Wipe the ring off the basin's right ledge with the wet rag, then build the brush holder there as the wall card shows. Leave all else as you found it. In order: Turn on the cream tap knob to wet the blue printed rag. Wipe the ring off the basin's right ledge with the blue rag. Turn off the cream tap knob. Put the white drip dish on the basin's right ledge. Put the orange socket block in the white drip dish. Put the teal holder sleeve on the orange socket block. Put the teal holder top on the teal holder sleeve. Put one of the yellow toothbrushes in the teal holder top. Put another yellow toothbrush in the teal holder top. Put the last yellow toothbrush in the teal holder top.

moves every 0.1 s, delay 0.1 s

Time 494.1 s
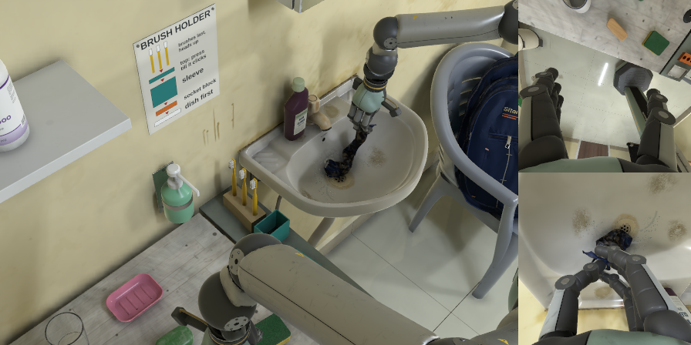C548 R570778540496600505430500429000t500494643i523495644m500511649r477495644e642682523 L488726343501600501551499586126t500576645i523426647m500426647r477426647e544628297

hold
hold
hold
hold
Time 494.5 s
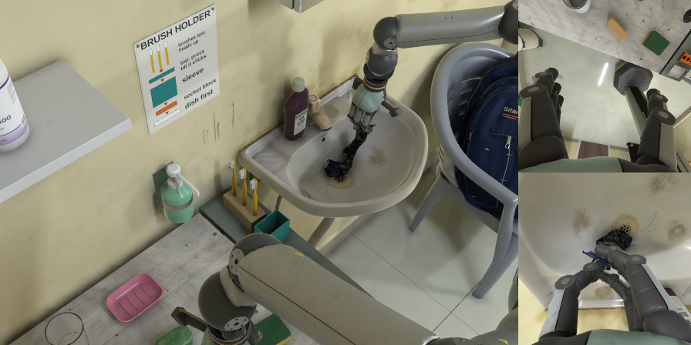C548 R570778540496600505430500429000t500494643i523495644m500511649r477495644e642682523 L488726343501600501551499586126t500576645i523426647m500426647r477426647e544628297

hold
hold
hold
hold
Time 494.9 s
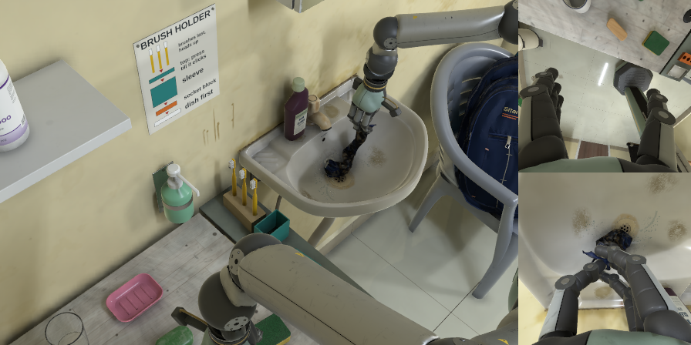C548 R570778540496600505430500429000t500494643i523495644m500511649r477495644e642682523 L488726343501600501551499586126t500576645i523426647m500426647r477426647e544628297

hold
hold
hold
R508505498501500499500
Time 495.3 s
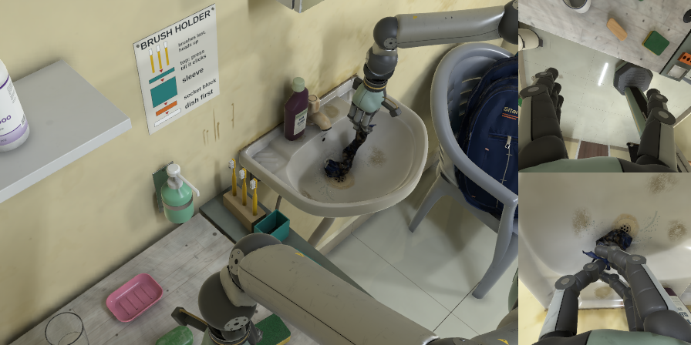C548 R570778540496600505430500429000t500494643i523495644m500511649r477495644e642682523 L488726343501600501551499586126t500576645i523426647m500426647r477426647e544628297

R516512496501500498500
R528521494501500497500
R535529493502500496500
R533537491502500495500
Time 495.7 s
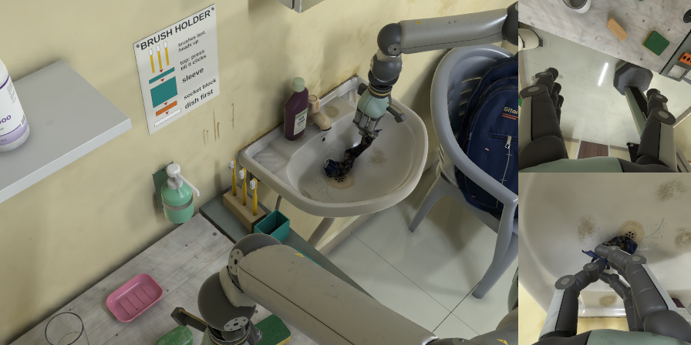C548 R576783538499600506430503429000t500494643i523495644m500511649r477495644e645684524 L488726343501600501551499586126t500576645i523426647m500426647r477426647e544628297

R525542490502500495500
R510543489502500495500e482517496
R499541489502500496500
R494531491501500497500
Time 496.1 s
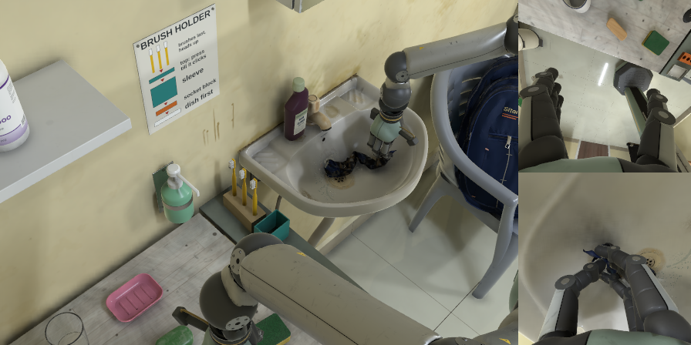C548 R587801534506599509430511429000t500494643i523495644m500511649r477495644e645691524 L488726343501600501551499586126t500576645i523426647m500426647r477426647e544628298

R496521493501500498500
R498511496
R501502499500500500500
hold
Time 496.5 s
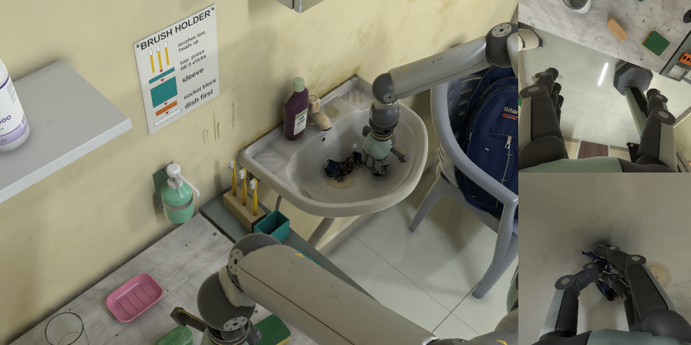C548 R584811532510599511431514429000t500494643i523494643m500511649r477495644e638696522 L488726343501600501551499586126t500576645i523426647m500426647r477426647e544629297

hold
hold
hold
hold
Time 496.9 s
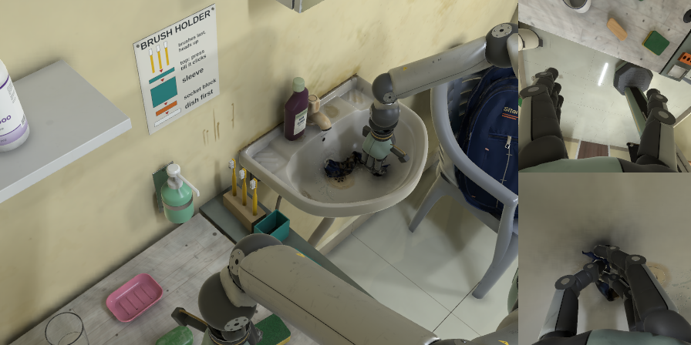C548 R585811532510599510431514429000t500494643i523494643m500511649r477495644e638696522 L488726343501600501551499586126t500576645i523426647m500426647r477426647e544629297

hold
Rt500507497i500502501m500487495
Rt500499499i500510503m500495497r500508502
Rt500487501i500522504m500507498r500522503
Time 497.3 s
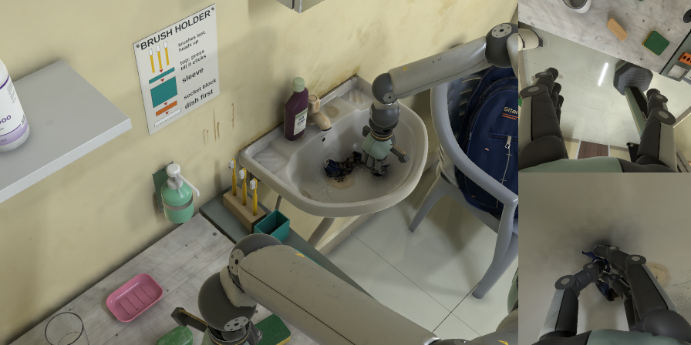C548 R585811532510599510431514429000t500494643i523494643m500511649r477495644e638696522 L488726343501600501551499586126t500576645i523426647m500426647r477426647e544629297

Rt500480502i500527504m500512498r500527502
Rt500479501i500522502m500516498r500520500
Rt500482501i500517500m500512499r500515500
Rt500492500i500518500
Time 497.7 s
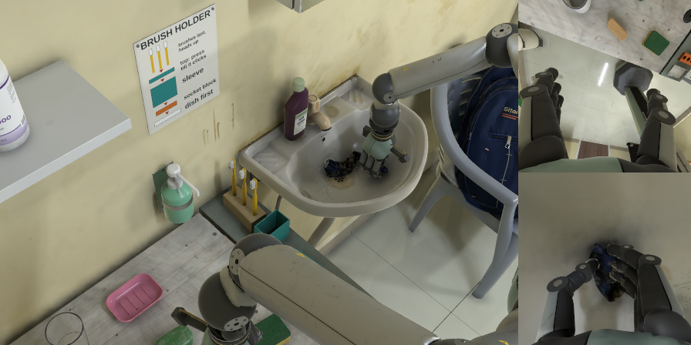C548 R585811532510599510431514429023t500479645i523516646m500519647r477518647e638696522 L488726343501600501551499586126t500576645i523426647m500426647r477426647e544629298

Ri500510500
Ri500503500
Ri500497500
Rt500498501
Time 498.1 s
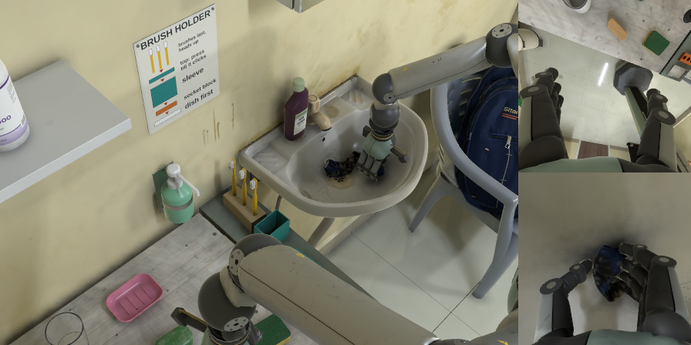C548 R585811532510599510431514429036t500473645i523529646m500526646r477525647e638696522 L488726343501600501551499586126t500576645i523426647m500426647r477426647e544629297

Rt500497501
R501499500
R502498500
R502497500
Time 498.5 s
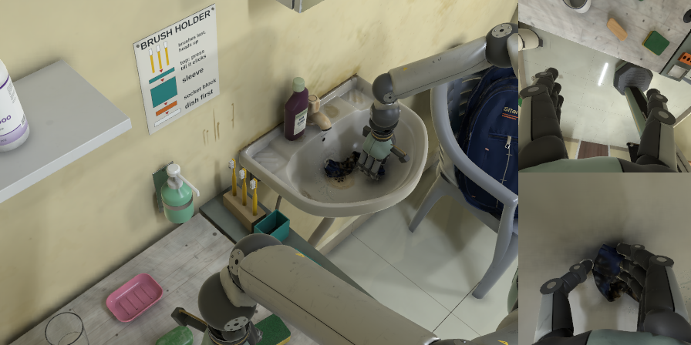C548 R585811532510599510431514429036t500473645i523526646m500526646r477525647e638696522 L488726343501600501551499586126t500576645i523426647m500426647r477426647e544629297

R501494500
R500490499t500499500
R499482499t500501500
R496478499500501502500
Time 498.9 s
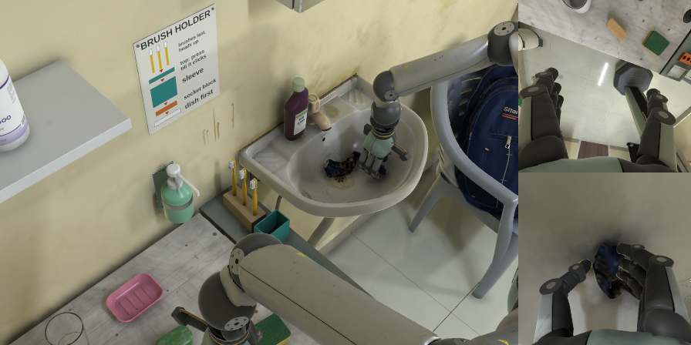C548 R585808532510599510431514429038t500471645i523526646m500526646r477525647e639695522 L488726343501600501551499586126t500576645i523426647m500426647r477426647e544629298

R486482497501500506500
R475489495503499510500
R466497493504499513500
R462500492504499515500
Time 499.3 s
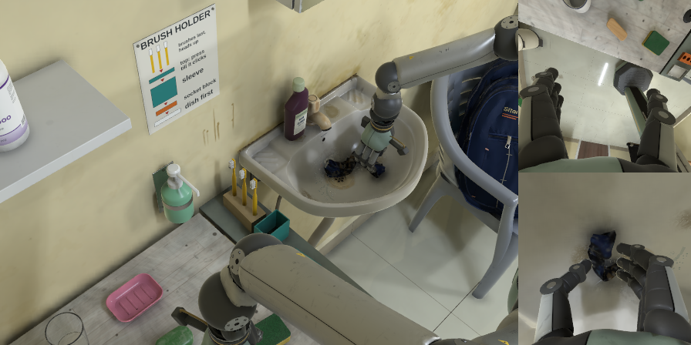C548 R579801531502599512430510429037t500471645i523526646m500526646r477525647e641692523 L488726343501600501551499586126t500576645i523426647m500426647r477426647e544629298

R471501494503499512500e498501499
R483500497502500508500e498500499
R492499498
R498500498500500502500
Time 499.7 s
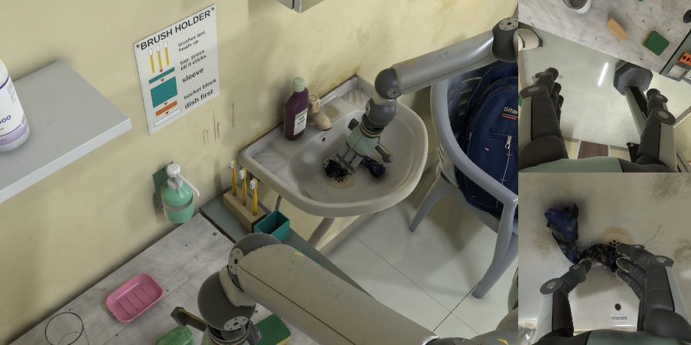C548 R565802529485597517429501429037t500472645i523526646m500526646r477525647e641693523 L488726343501600501551499586126t500576645i523426647m500426647r477426647e544628297

hold
hold
R501499500
hold
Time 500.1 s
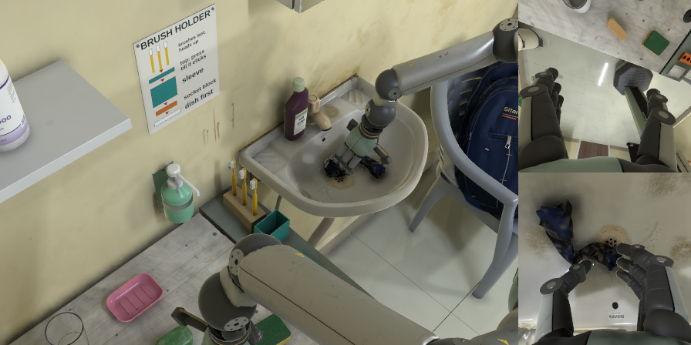C548 R565802528483597517429500429037t500472645i523526646m500526646r477525647e641693523 L488726343501600501551499586126t500576645i523426647m500426647r477426647e544628297

hold
hold
hold
hold
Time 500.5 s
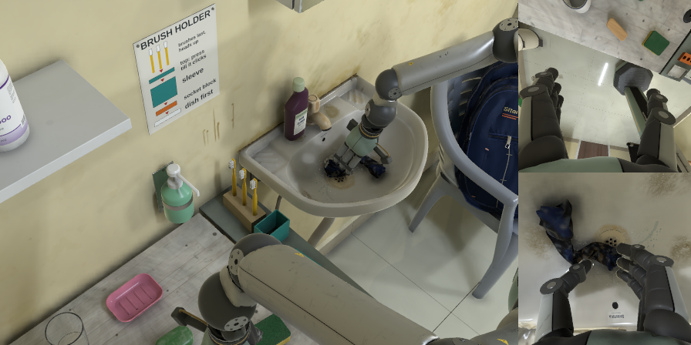C548 R564802528483597517429500429037t500472645i523526646m500526646r477525647e641693523 L488726343501600501551499586126t500576645i523426647m500426647r477426647e544628297

hold
hold
hold
hold
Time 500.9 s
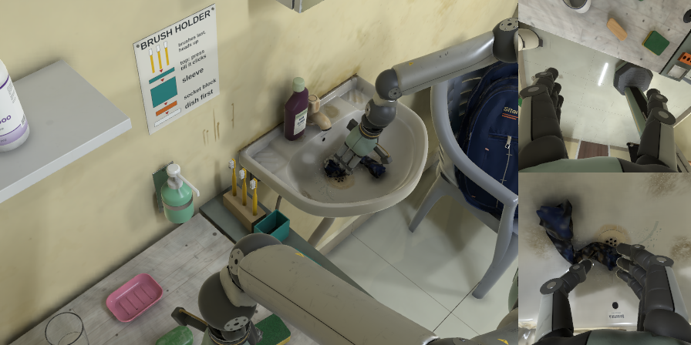C548 R564802528483597517429500429037t500472645i523526646m500526646r477525647e641693523 L488726343501600501551499586126t500576645i523426647m500426647r477426647e544628297

hold
R498503501501500500500
R495508503502500499500
R492512505502500498500
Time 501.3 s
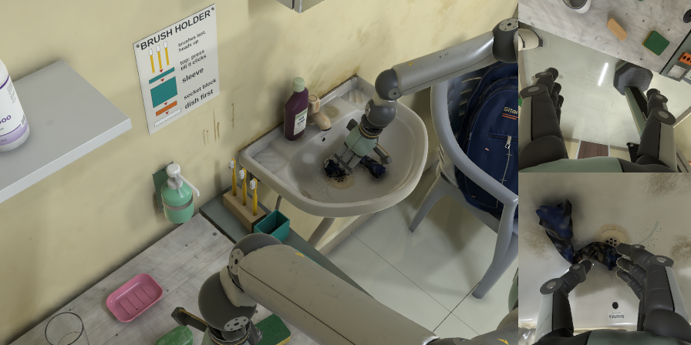C548 R564802529483597517429500429037t500472645i523526646m500526646r477525647e640694522 L488726343501600501551499586126t500576645i523426647m500426647r477426647e544628297

R491514505502500498500
R492513505502500499500
R494509504502500499500
hold
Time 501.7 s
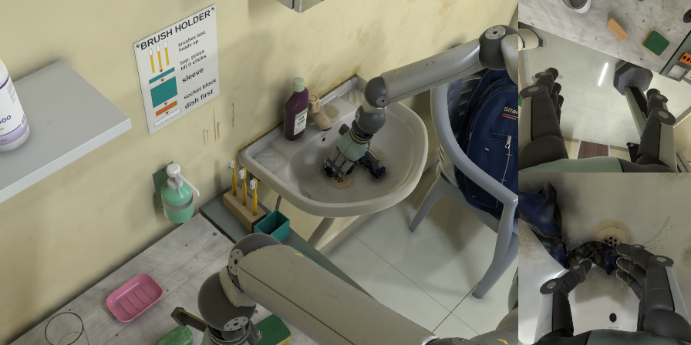C548 R560808531486597520429504429037t500472645i523526646m500526646r477525647e633697520 L488726343501600501551499586126t500576645i523426647m500426647r477426647e544628297

R501501500
R501499500
hold
hold
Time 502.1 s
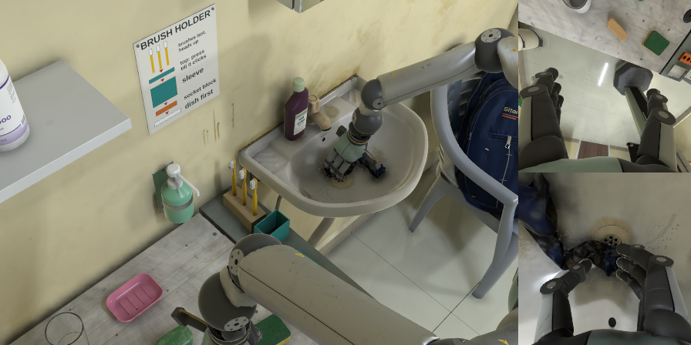C548 R559810532487597521429506429037t500472645i523526646m500526646r477525647e632698519 L488726343501600501551499586126t500576645i523426647m500426647r477426647e544628297

hold
hold
hold
hold
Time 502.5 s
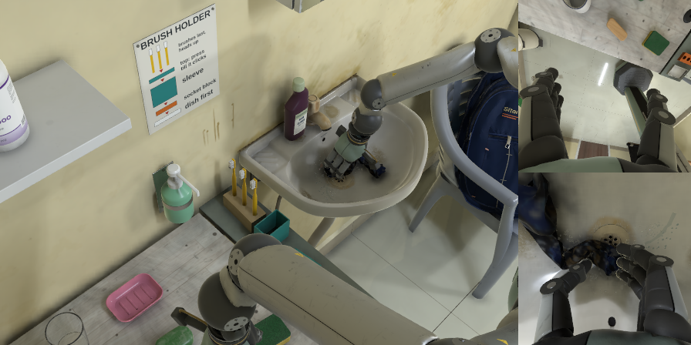C548 R559810532487597521429506429037t500472645i523526646m500526646r477525647e631698519 L488726343501600501551499586126t500576645i523426647m500426647r477426647e544628297

hold
R501502500
R500504500
R500505501
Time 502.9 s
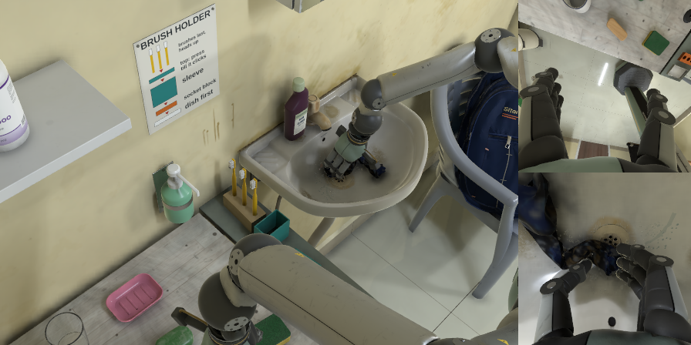C548 R559810532486597521429505429037t500472645i523526646m500526646r477525647e631698519 L488726343501600501551499586126t500576645i523426647m500426647r477426647e544628297

R500504501
R501505501
R501505501500501501500
R500505501
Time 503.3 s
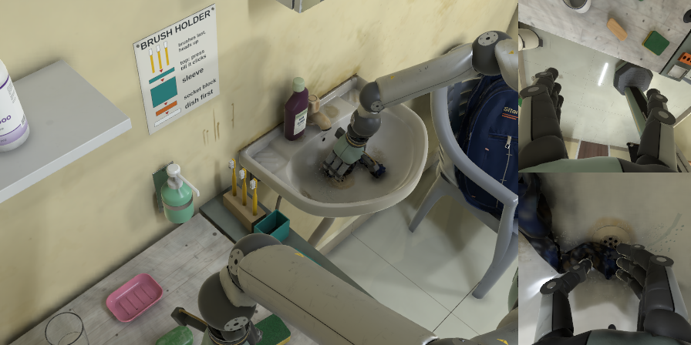C548 R559812532487597521429506429037t500472645i523526646m500526646r477525647e630700518 L488726343501600501551499586126t500576645i523426647m500426647r477426647e544628297

R500504500
R500505500
R500505501
R500505501
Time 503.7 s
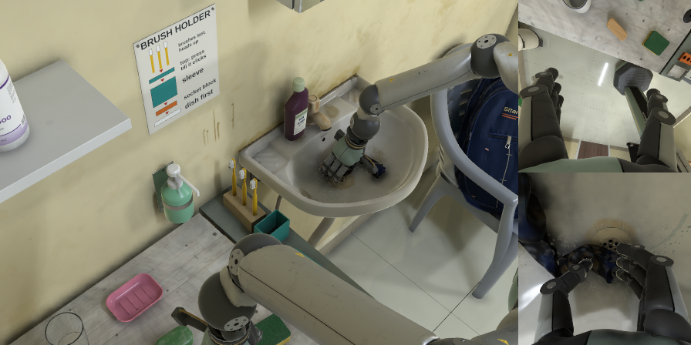C548 R559815532486597521429505430037t500472645i523526646m500526646r477525647e630701518 L488726343501600501551499586126t500576645i523426647m500426647r477426647e544628297

R500505501
R501505501t500501500r500501500
R502499500i500502501
Rt500501499
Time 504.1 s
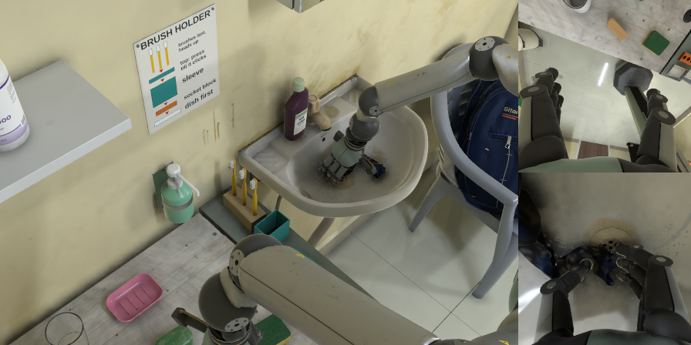C548 R558816533486597521429505430037t500472645i523524646m500526646r477525646e629702517 L488726343501600501551499586126t500576645i523426647m500426647r477426647e544628297

Rr500502500
Rr500501500
R501499499
hold
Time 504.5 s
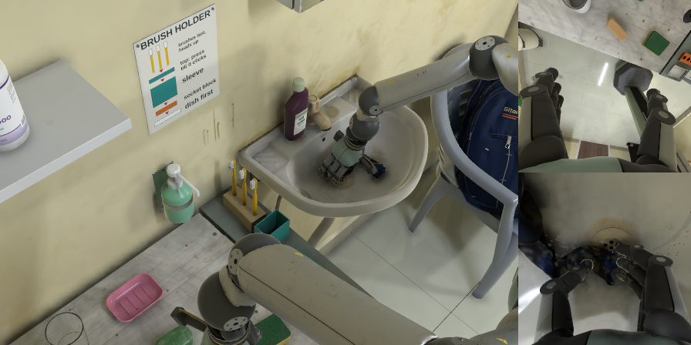C548 R558816533486597521429505430036t500473645i523525646m500526646r477526646e630702518 L488726343501600501551499586126t500576645i523426647m500426647r477426647e544628298

Rr500501501
hold
Rt500500501
hold
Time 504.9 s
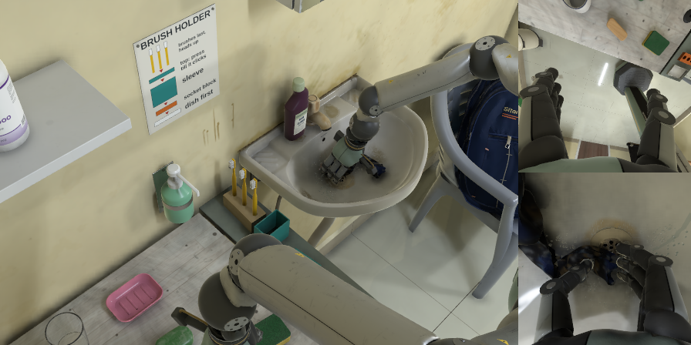C548 R558816533486597521429505430036t500473644i523526646m500526646r477526647e630702518 L488726343501600501551499586126t500576645i523426647m500426647r477426647e544628297

hold
hold
Ri500502501
hold
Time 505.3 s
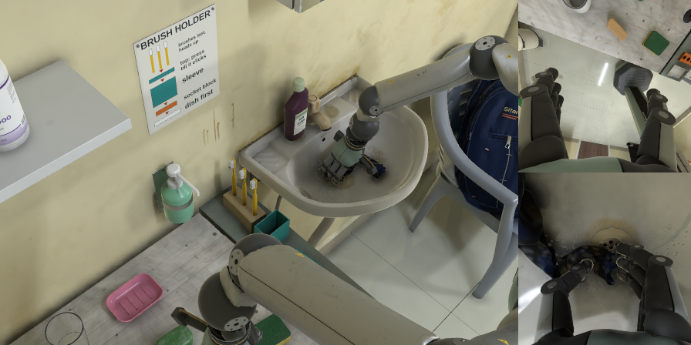C548 R558816533486597521429505430036t500473645i523526646m500526646r477526647e630702518 L488726343501600501551499586126t500576645i523426647m500426647r477426647e544628297

hold
hold
hold
Rr500500499
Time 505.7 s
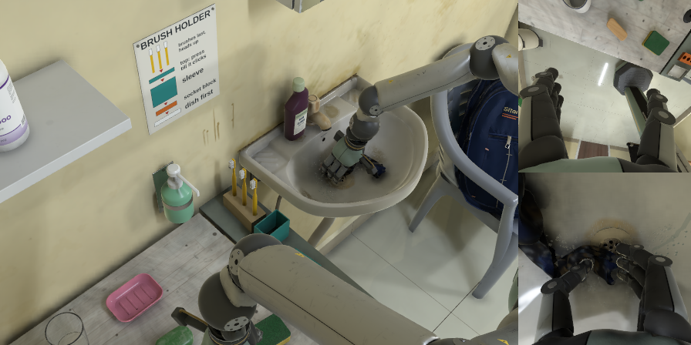C548 R558816533486597521429505430036t500473645i523526647m500526646r477526647e630702518 L488726343501600501551499586126t500576645i523426647m500426647r477426647e544628297

hold
hold
hold
hold
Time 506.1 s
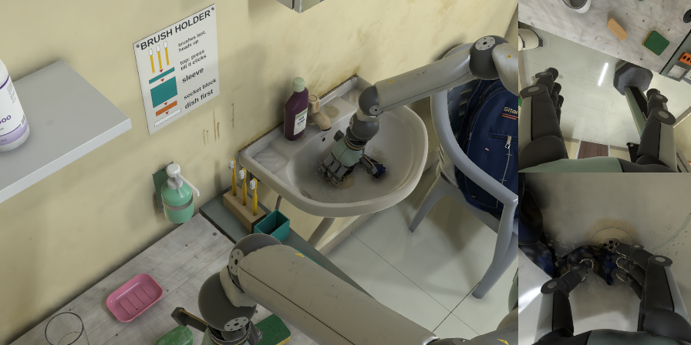C548 R558816533486597521429505430036t500473645i523526647m500526646r477526646e630702518 L488726343501600501551499586126t500576645i523426647m500426647r477426647e544628297

Ri500503500
hold
hold
Rr500500501
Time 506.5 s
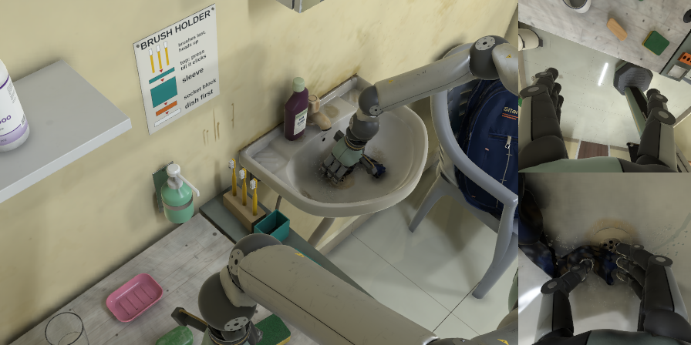C548 R558816533486597521429505430036t500473645i523526646m500526646r477526646e630702518 L488726343501600501551499586126t500576645i523426647m500426647r477426647e544628297

hold
hold
Ri500503501
hold
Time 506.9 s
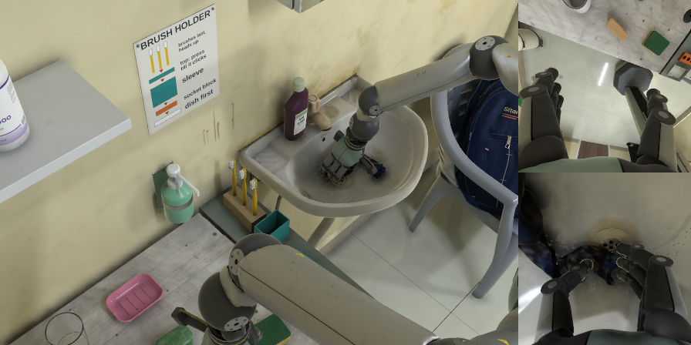C548 R558816533486597521429505430036t500473645i523526646m500526646r477526647e630702518 L488726343501600501551499586126t500576645i523426647m500426647r477426647e544628297

hold
hold
hold
hold
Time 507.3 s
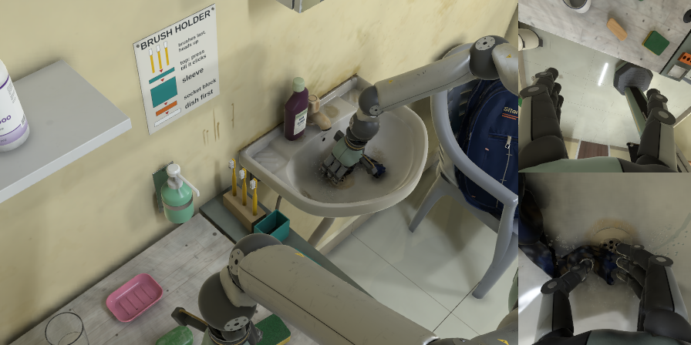C548 R558816533486597521429505430036t500473645i523526646m500526646r477526647e630702518 L488726343501600501551499586126t500576645i523426647m500426647r477426647e544628297

hold
hold
hold
hold
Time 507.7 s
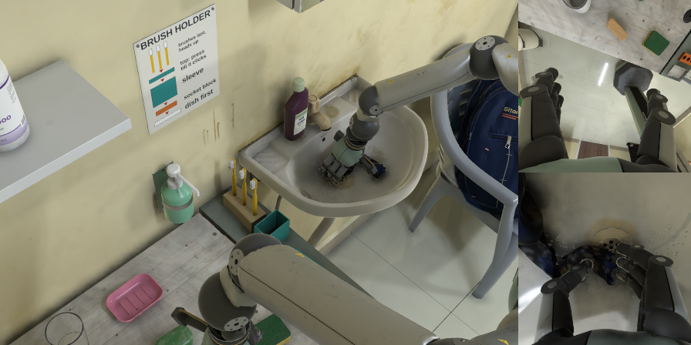C548 R558816533486597521429505430036t500473645i523526647m500526646r477526647e630702518 L488726343501600501551499586126t500576645i523426647m500426647r477426647e544628297

hold
hold
hold
hold
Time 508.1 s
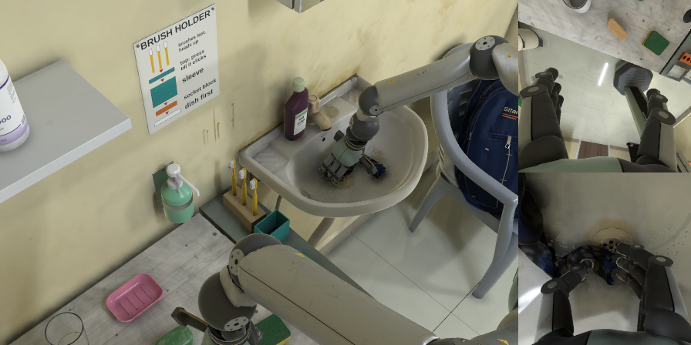C548 R558816533486597521429505430036t500473645i523526647m500526646r477526647e630702518 L488726343501600501551499586126t500576645i523426647m500426647r477426647e544628297

hold
Rr500500499
Ri500503501
hold
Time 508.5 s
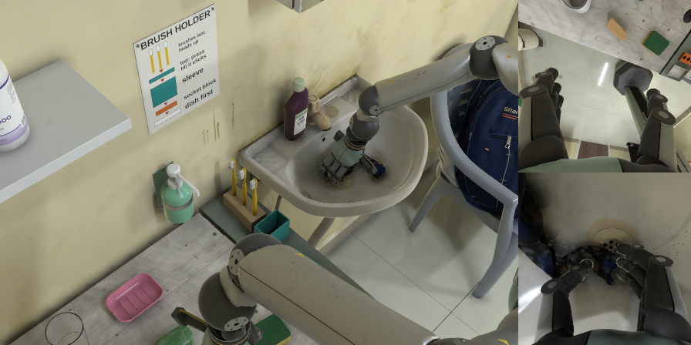C548 R558816533486597521429505430036t500473645i523526647m500526646r477526647e630702518 L488726343501600501551499586126t500576645i523426647m500426647r477426647e544628297

hold
Rr500500501
hold
hold
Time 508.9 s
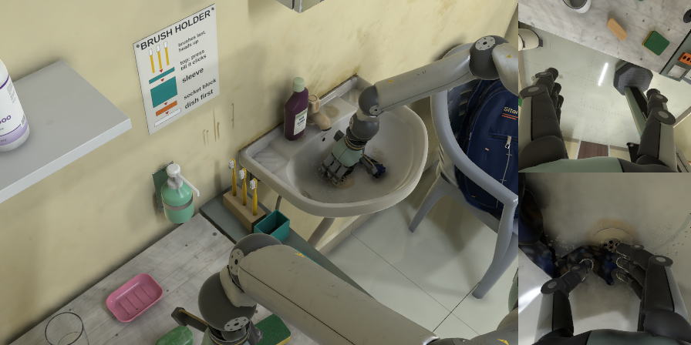C548 R558816533486597521429505430036t500473645i523526647m500526646r477526646e630702518 L488726343501600501551499586126t500576645i523426647m500426647r477426647e544628297

hold
hold
Rt500502500i500500501r500498500
Rt500506500i500496500m500496500r500495500
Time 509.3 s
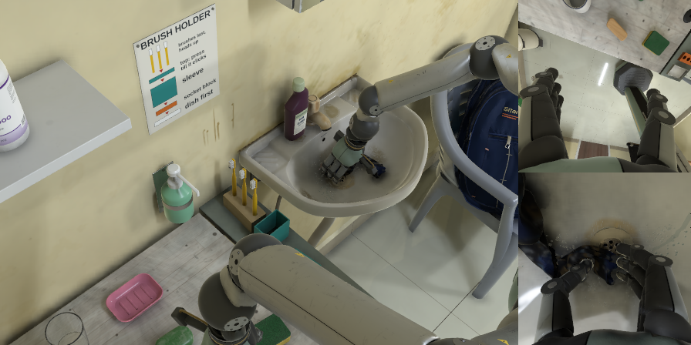C548 R558816533486597521429505430036t500473645i523526647m500526646r477526647e630702518 L488726343501600501551499586126t500576645i523426647m500426647r477426647e544628297

R501501500i500495500r500495500
Rt500506500i500494500r500495500
Rt500506500i500494500m500496501r500495500
Rt500506500i500495500m500496501r500495500
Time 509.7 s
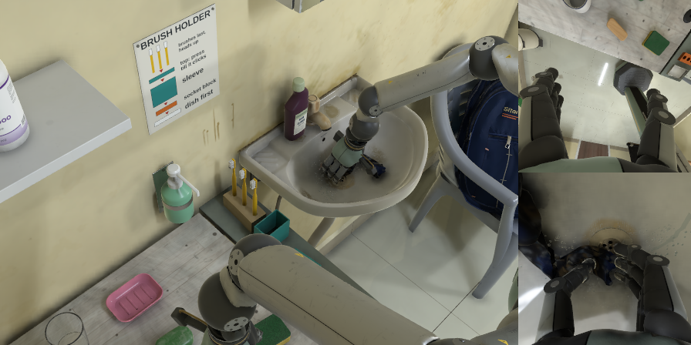C548 R558816533486597521429505430028t500477645i523522647m500523646r477522647e629702517 L488726343501600501551499586126t500576645i523426647m500426647r477426647e544628297

R501501500t500506500i500494500m500495500r500495500
R501501500t500506500i500494500m500494500r500495500
Rt500506500i500495500m500494500r500494500
Rt500507500i500495500m500494500r500494500
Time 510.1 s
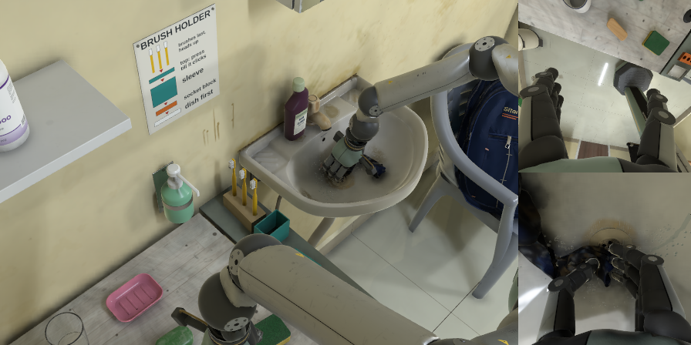C548 R558816533486597521429505430018t500483646i523515647m500518647r477517647e629702517 L488726343501600501551499586126t500576645i523426647m500426647r477426647e544628297

Rt500507500i500495500m500494500r500494500
R501501501t500507499i500495500m500494500r500494500
Rt500507499i500495500m500494500r500494500
Rt500507499i500495500m500493499r500494499
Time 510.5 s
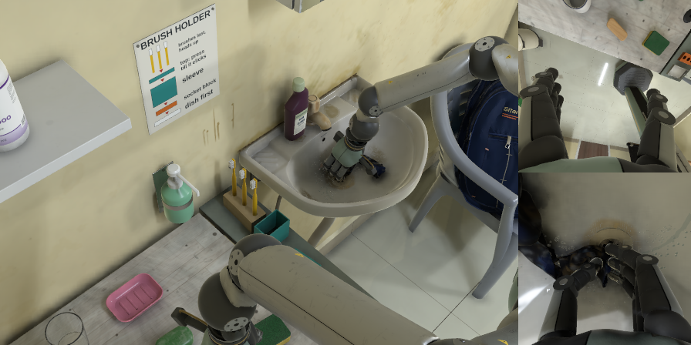C548 R558816533486597521429505430006t500489646i523510647m500512647r477511647e629702517 L488726343501600501551499586126t500576645i523426647m500426647r477426647e544628297

Rt500507499i500495500m500493499r500494499
Rt500502499i500495500m500492499r500494500
Ri500494500m500496499r500494500
Rr500494500
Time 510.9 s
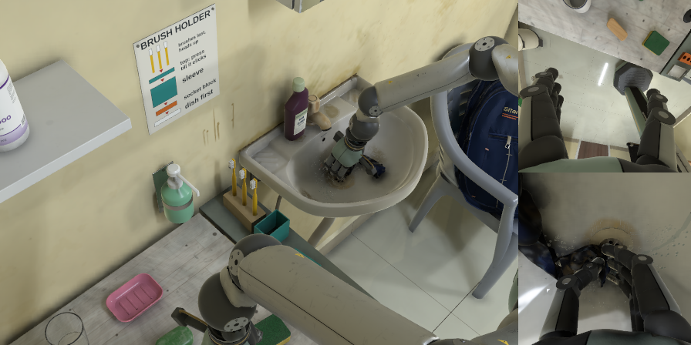C548 R558816533486597521429505430002t500491646i523505647m500510649r477506647e629702517 L488726343501600501551499586126t500576645i523426647m500426647r477426647e544628297

Rt500509497i500498499m500493497r500498498
Rt500514494i500497497m500491496r500496497
Rt500518492i500495496m500489495r500495496
R502501500
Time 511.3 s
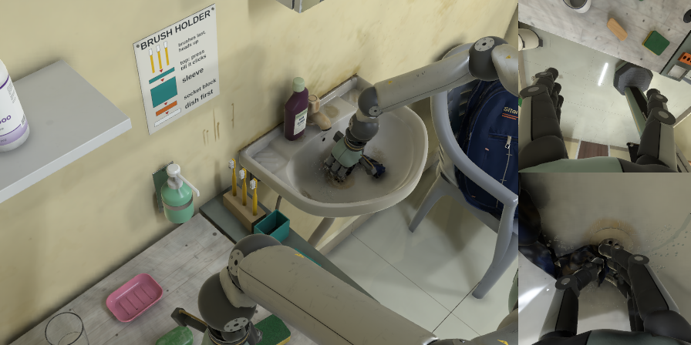C548 R558816533486597521429505430001t500491646i523501646m500510648r477503646e629702517 L488726343501600501551499586126t500576645i523426647m500426647r477426647e544628297

Rr500496498
R501501500
Rt500514493i500499500
hold
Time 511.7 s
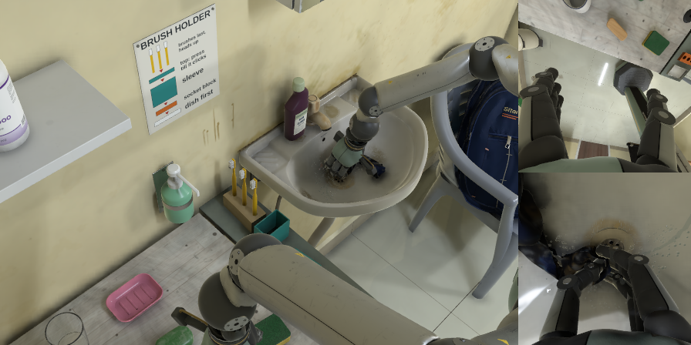C548 R558816533486597521429505430001t500493645i523497644m500512648r477500645e629702517 L488726343501600501551499586126t500576645i523426647m500426647r477426647e544628297

hold
hold
hold
hold
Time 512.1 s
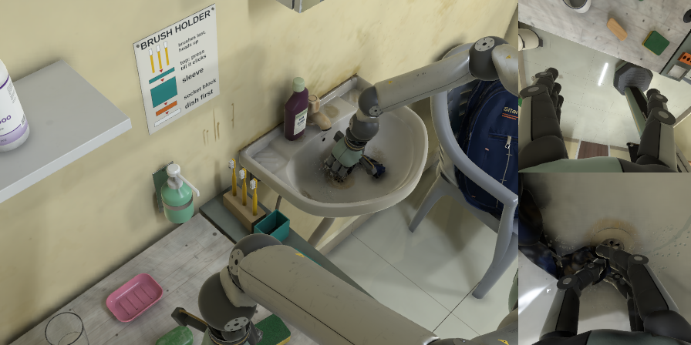C548 R558816533486597521429505430001t500493645i523497644m500512648r477500644e629702517 L488726343501600501551499586126t500576645i523426647m500426647r477426647e544628297

hold
hold
hold
hold
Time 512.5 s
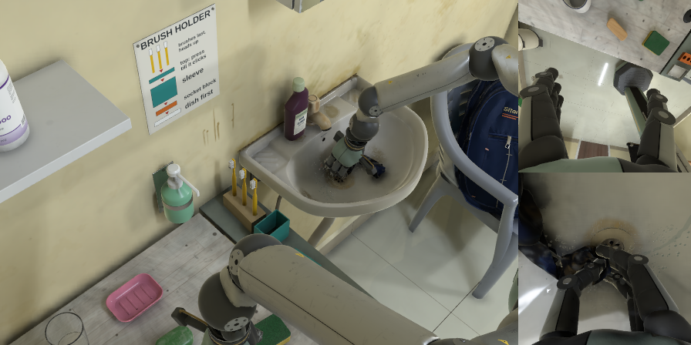C548 R558816533486597521429505430001t500493645i523497644m500512648r477500644e629702517 L488726343501600501551499586126t500576645i523426647m500426647r477426647e544628297

hold
hold
hold
hold
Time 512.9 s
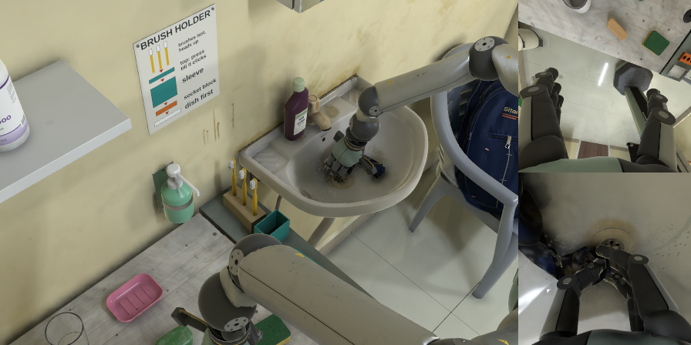C548 R558816533486597521429505430001t500493645i523497644m500512648r477500644e629702517 L488726343501600501551499586126t500576645i523426647m500426647r477426647e544628297

hold
hold
hold
hold
